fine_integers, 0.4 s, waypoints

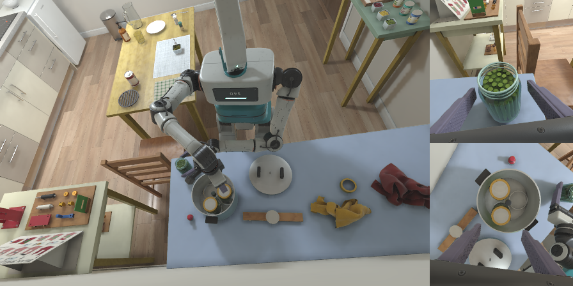R 529 -43 297, -1 0 -100, -78 -62 1, 86. L 393 -311 70, 24 -77 -59, -95 -30 0, 108. Base. Camera 784 147 1161, -44 -23 -87, -15 97 -19
52871,-4306,29707,28264,-13614,-128,8599,39321,-31068,7028,19405,-14160,9877,10771,0,0,0

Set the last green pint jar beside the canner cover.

52866,-4297,29710,28335,-13612,-50,8599,39418,-31332,6828,19390,-14128,9913,6771,0,-3,1
